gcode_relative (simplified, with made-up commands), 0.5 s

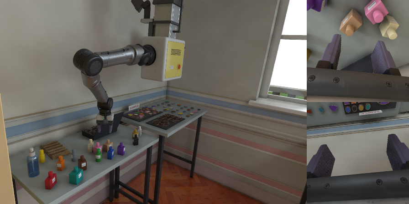R 281 -300 1442, 0 0 -100, 0 100 0, 94. L 146 410 982, 0 0 -100, 82 58 0, 55. Base. Camera -643 1210 1476, 48 -84 -26, -85 -52 7

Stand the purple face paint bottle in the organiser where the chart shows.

T2 G91 G1 X-87.5 Y-33.2 Z-38.5 A-0.1 B0.0 C-14.4 S55.3
